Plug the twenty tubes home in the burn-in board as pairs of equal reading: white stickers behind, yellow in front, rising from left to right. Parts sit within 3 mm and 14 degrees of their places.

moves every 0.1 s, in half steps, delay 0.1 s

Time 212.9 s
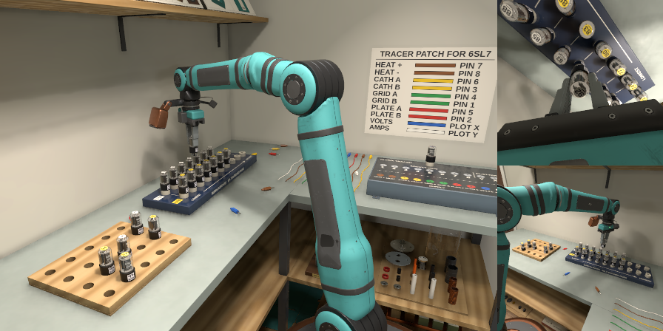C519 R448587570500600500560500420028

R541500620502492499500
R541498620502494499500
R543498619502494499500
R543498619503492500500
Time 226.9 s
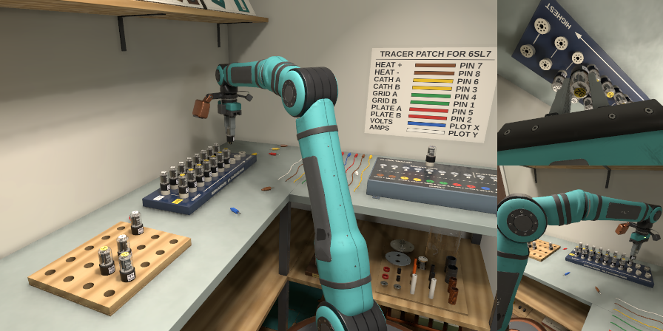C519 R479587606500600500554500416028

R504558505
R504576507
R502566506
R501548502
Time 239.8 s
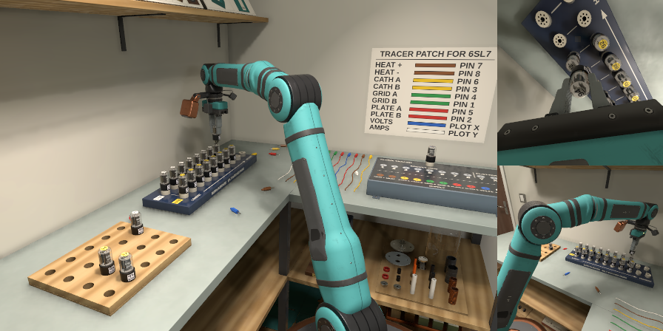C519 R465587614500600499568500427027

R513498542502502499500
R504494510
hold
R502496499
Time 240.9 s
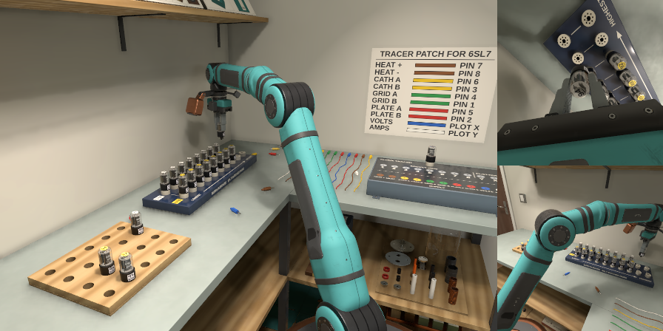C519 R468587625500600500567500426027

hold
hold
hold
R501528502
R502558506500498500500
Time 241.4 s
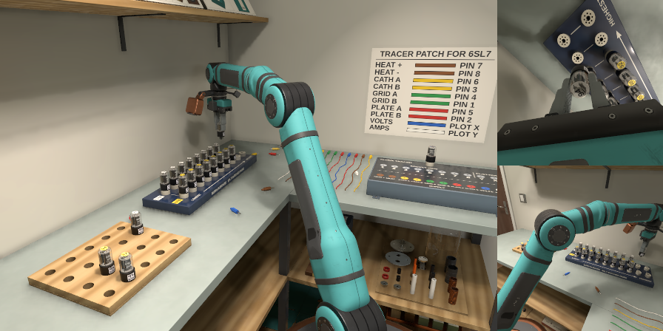C519 R468587625500600500567500426027

R504576507
R502566506
R501548502
R502532499
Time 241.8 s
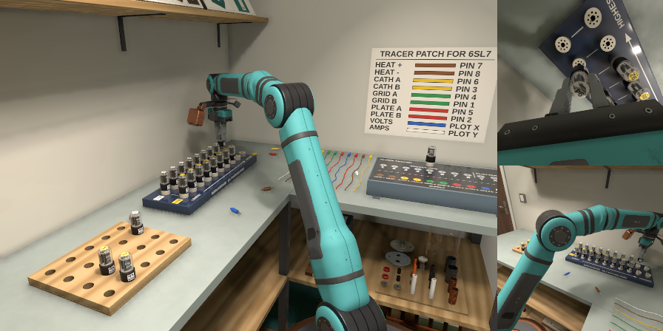C519 R468599627500600500568500427027

R506518500
R510510502
hold
hold
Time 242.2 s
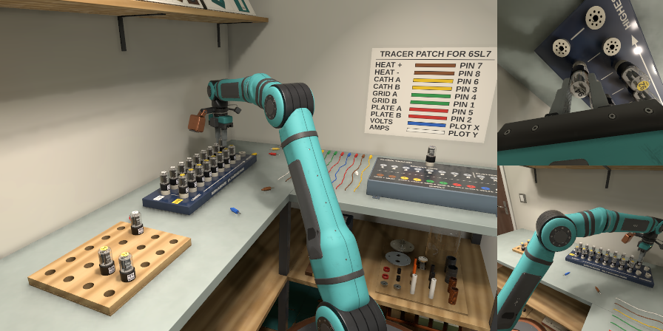C519 R469604627500600500568500427027

hold
R502508499
R500520497
R500528497
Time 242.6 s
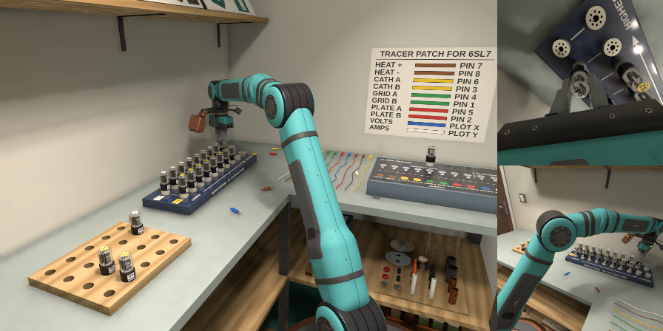C519 R469605627500600500568500427027

R500524497
R503520497
R503518497
R503504497
R503492497
R503490497
hold
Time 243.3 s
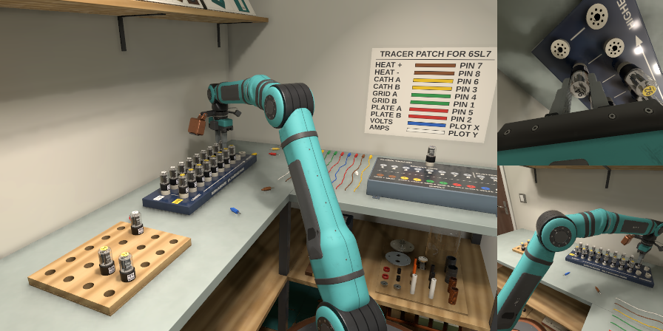C519 R468608627500600500568500427027

hold
R503492497500500500510
R503496497500500500515
hold
R502498499
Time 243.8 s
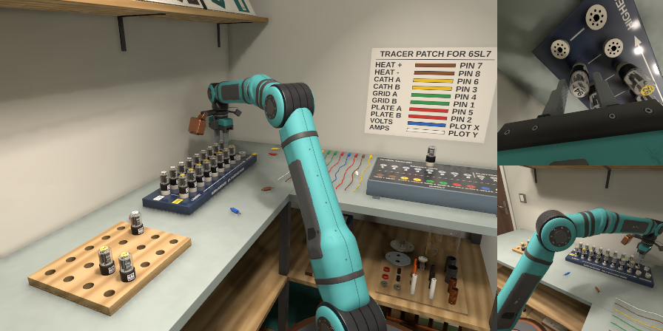C519 R469607627500600500568500427042

R500478497
R500454497
R500430497
R501422492
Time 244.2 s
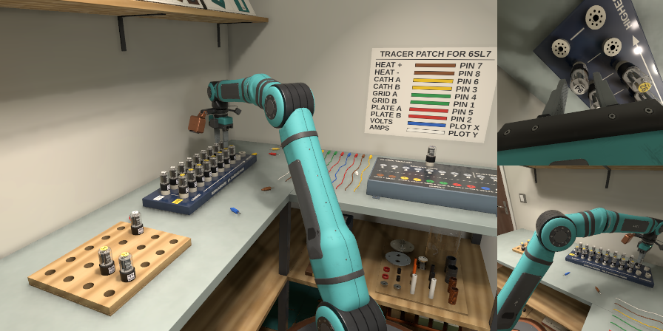C519 R469604627500600500568500427042

R490444453500502500500
R479474409500506500500
R471490379500508500500
R470496372500508500500
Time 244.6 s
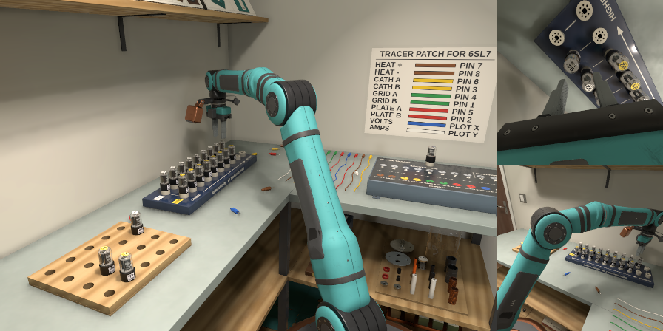C519 R466594619500600500567500426042

R470496375500506500500
R470498375500506500500
R470496375498506501500
R470496375498508501500
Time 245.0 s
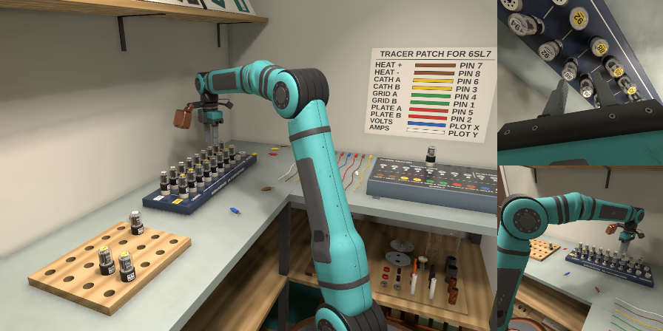C519 R460594595501600501563500423042

R470496375498508501500
R470496375500508503500
R472496373498506501500
R472496373498506501500
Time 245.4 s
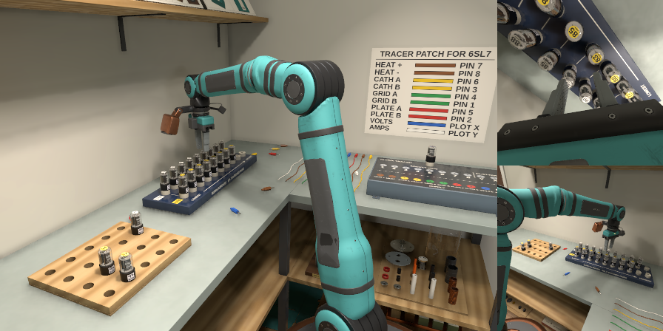C519 R454594572500600500559500419042

R470498375500506500500
R470498375500508500500
R470496375498508501500
R470496375498506501500
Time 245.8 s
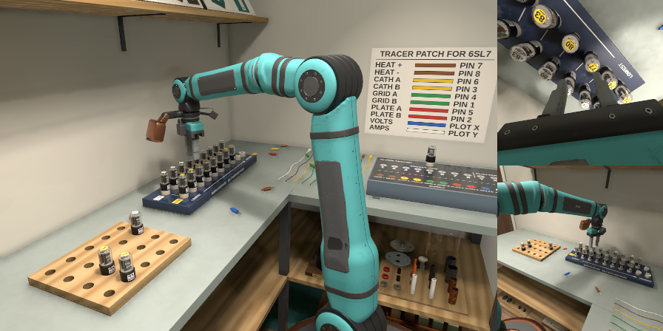C519 R449594548501600501556500417042

R470496375498506501500
R470496375498506501500
R470496375498508501500
R470496375498508501500
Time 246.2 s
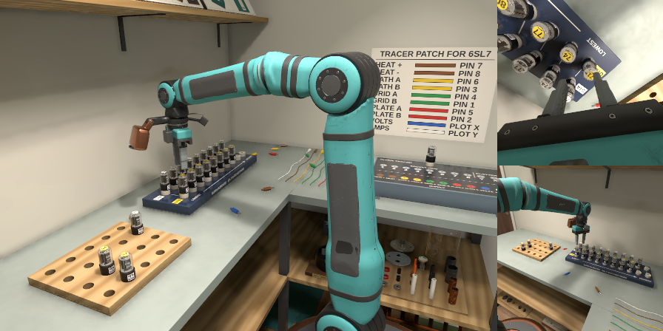C519 R443594524500600501552500414042

R470498375498506501500
R469498376498506501500
R467498374498506501500
R469496373498508501500
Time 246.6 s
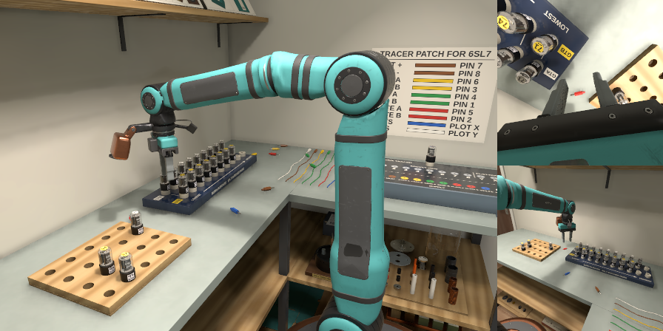C519 R437594500500600501548500412042

R470496375498508501500
R470496375498508501500
R469496376498506501500
R467498374498506501500
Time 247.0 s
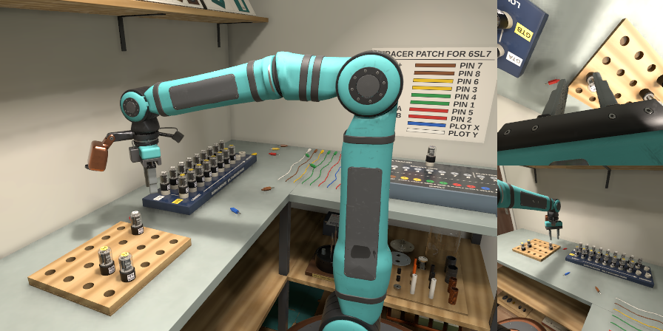C519 R431594477500600501543501410042

R469504376498506501500
R469512376498508501500
R470518377497508500500
R469520376497506500500
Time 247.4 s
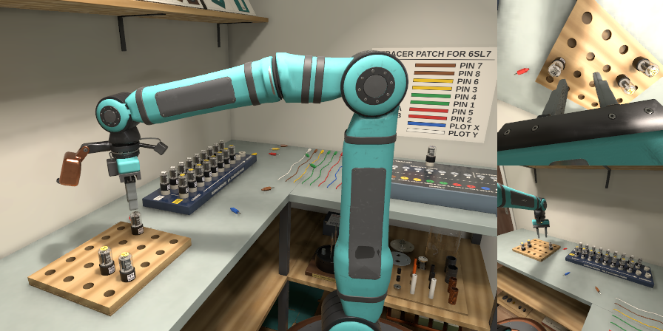C519 R425595453500600501539501408042

R470522377498506501500
R471520385498506501500
R479514418
R487508455
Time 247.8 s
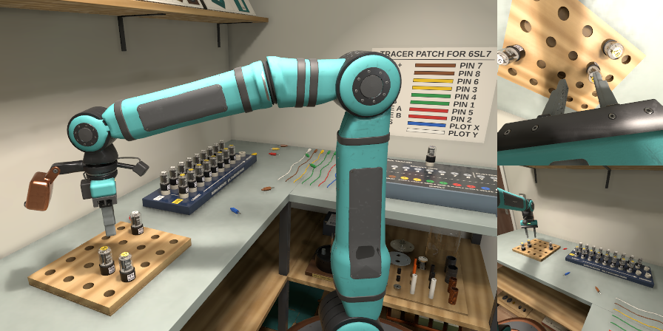C519 R419599430500600501535501406042

R497500484498502501500
hold
hold
hold
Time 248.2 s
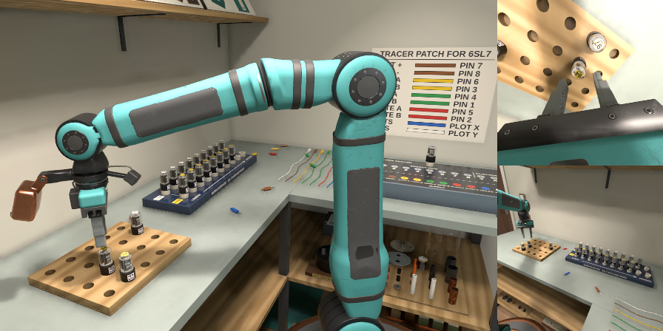C519 R418600424500600501533501406042

hold
R501498502
hold
R501500504
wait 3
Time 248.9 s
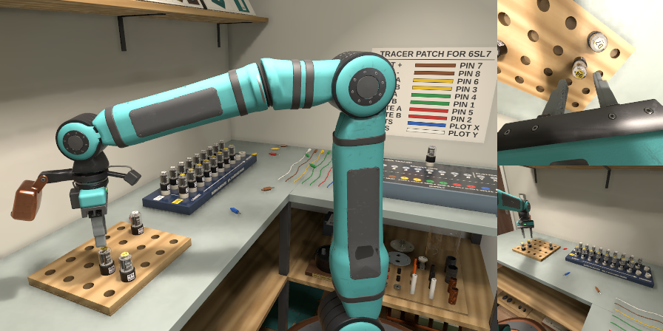C519 R418601425500600500533500406042

R501528502
R501556502
R501568502
R501554502
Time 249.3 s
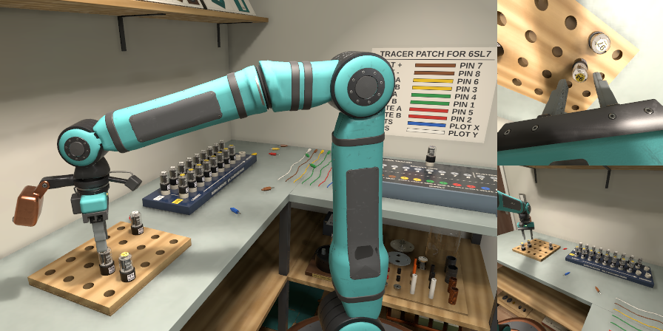C519 R418606425500600500533500406042

R501534502
R501518502
R503506500
hold
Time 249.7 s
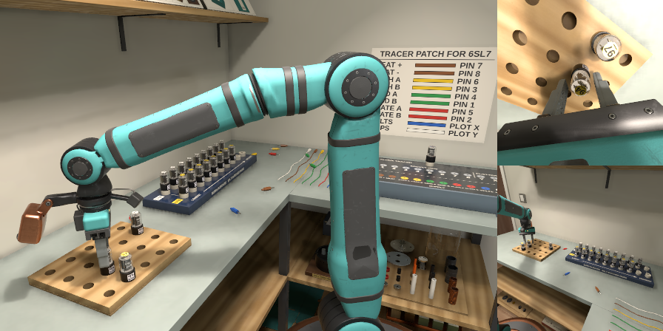C519 R417614425500600500533500406042

hold
R503498500500500500460
R501498502500500500460
R501498502500500500460
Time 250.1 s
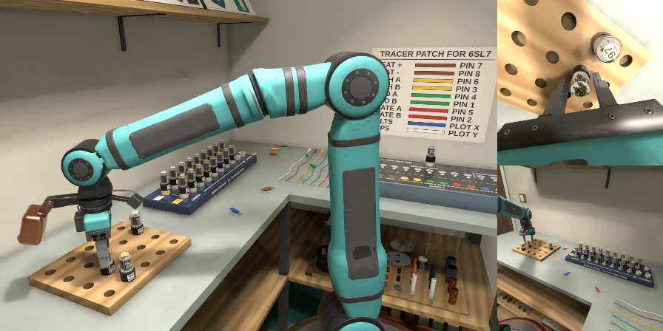C519 R418614425500600500533500406030

hold
R502498499
hold
hold
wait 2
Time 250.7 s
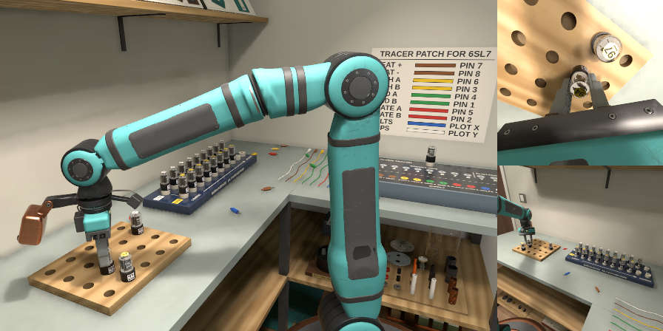C519 R417614425500600500533500406027

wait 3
R503470500
R503440500
R503408500
R504394505
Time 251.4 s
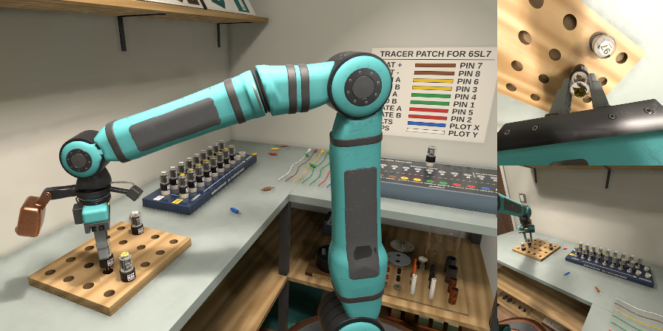C519 R418608425500600500533500406027

R511396528
R520408557500498500500
R532438589
R539468609500498500500
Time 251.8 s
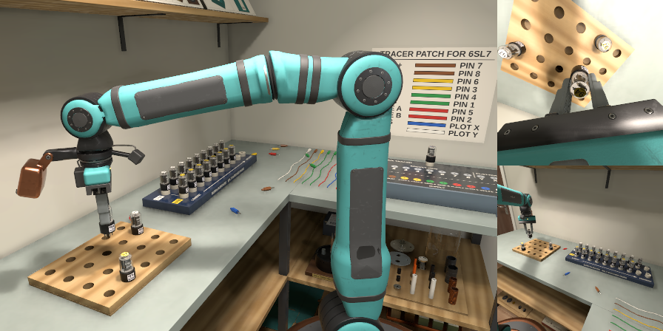C519 R420589432499600500534500406027

R543490619502498499500
R544498621502496499500
R544500621
R546498622
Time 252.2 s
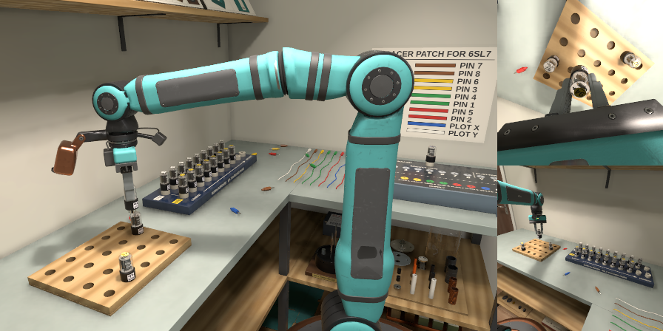C519 R428587454500600499536500407027

R546498622503498500500
R544500623503496500500
R543500622
R543500622502498499500
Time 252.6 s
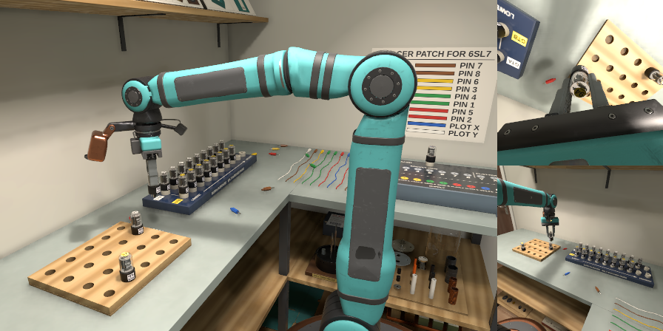C519 R436587477499600500538500407027

R544500621502498499500
R544500621
R544498621502498499500
R544498621502496499500
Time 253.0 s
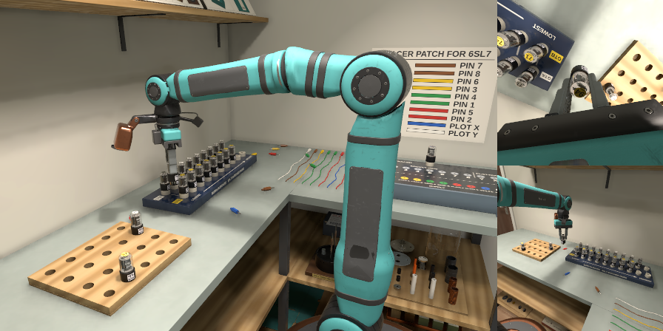C519 R444587500499600499539500408027

R543500622
R543500622
R546498622503498500500
R544500621
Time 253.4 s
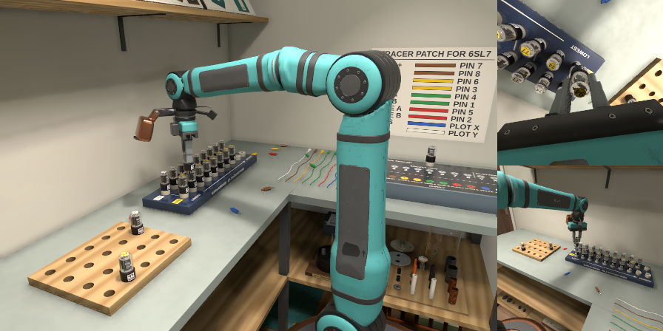C519 R451587523499600499540499408027

R544500621503496500500
R543500622
R544498621503498497500
R544498621503498497500
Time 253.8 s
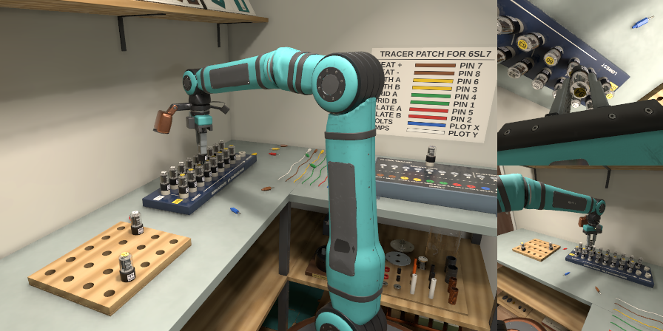C519 R460587547499600499542500409027

R543498619
R543500622502498499500
R543500622502496499500
R544500621
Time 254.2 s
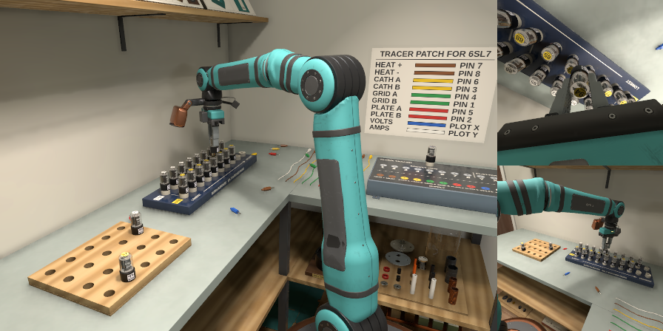C519 R468587570500600500543500410027

R543498619
R543498619502498499500
R543500619
R543500619501498502500
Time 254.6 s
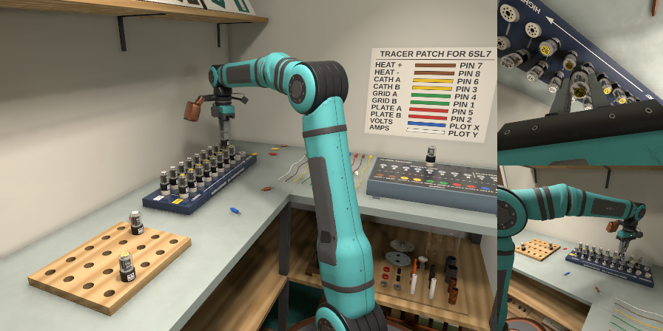C519 R476587593500600500545500411027

R543498619501498502500
R541498613502496499500
R530498580502498499500
R517498541
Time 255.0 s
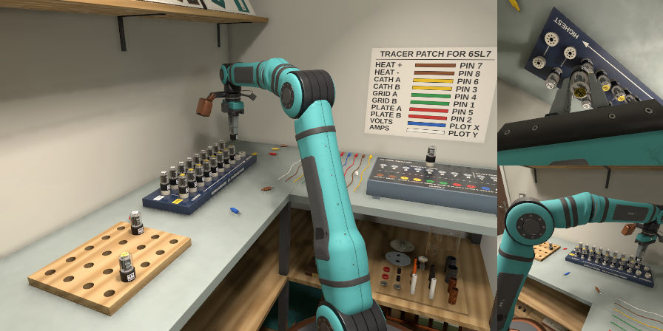C519 R483587615500600500546500411027

hold
R503496500
hold
hold
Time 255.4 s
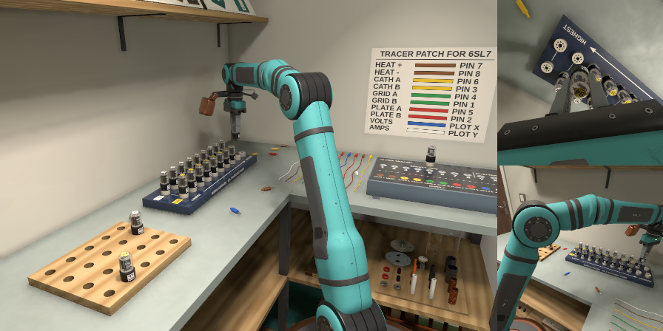C519 R485587619500600500546500411027

R501528502
R502558506
R504574507500502500500
R502566506
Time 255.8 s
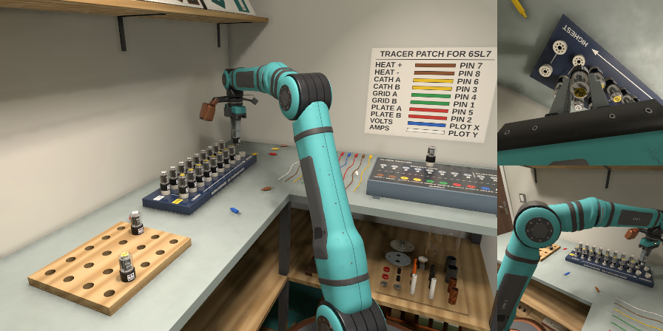C519 R485595620500600500546500411027

R501548502
R502532499
R506518500
R508510501
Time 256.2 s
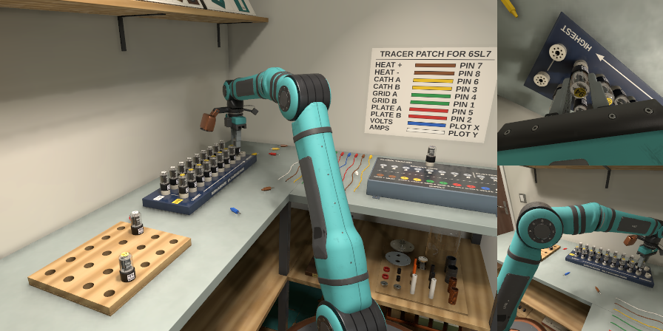C519 R485604620500600500546500411027

hold
R506506500
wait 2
R502506499
R502506496
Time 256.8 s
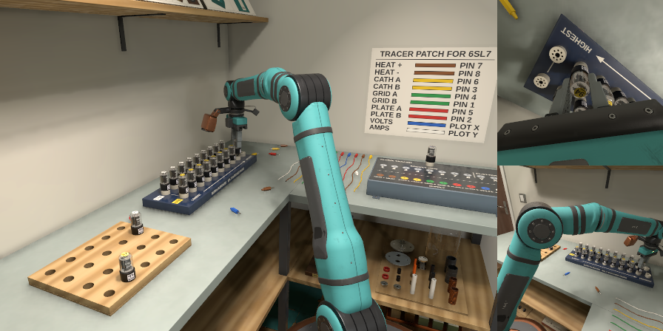C519 R485604621499600500546501411027

R498506494
R495506494
R495506494
hold
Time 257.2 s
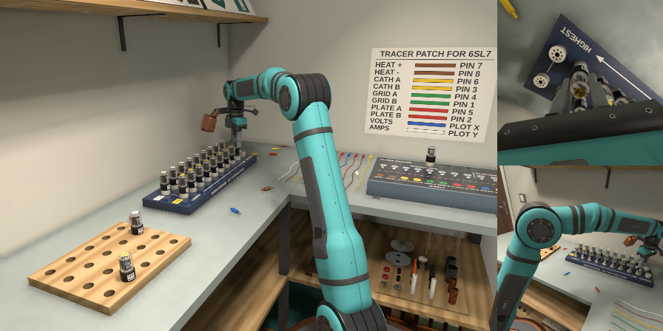C519 R485604620500600501545501411027

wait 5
R500504497
R502502496
R499502496
R498502494
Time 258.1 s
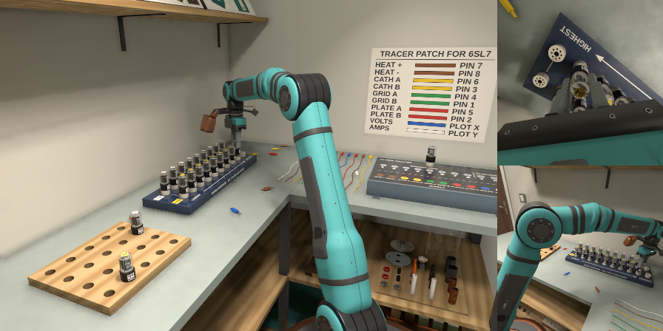C519 R485604620500600501545501411027

R499500498
R502498499
R502500499
R502502499500500500500
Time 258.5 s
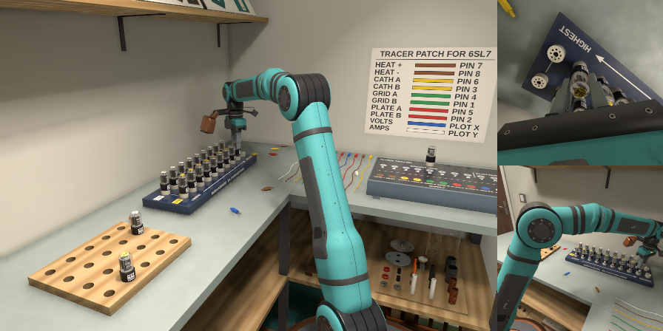C519 R485605620500600500546500411027

R502504499
R502508499
R502510499
R500512497500502503500
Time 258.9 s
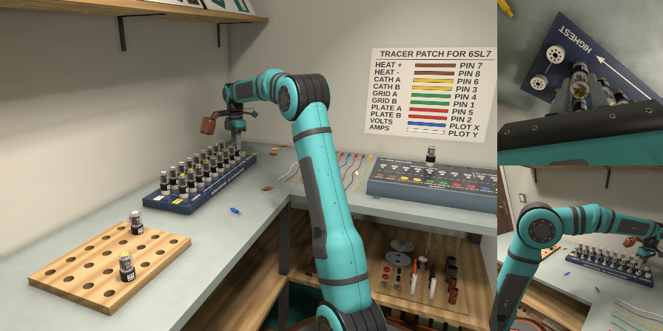C519 R485607620501600500546500411027

R500514497
R500516497
R502518499497500503500
hold
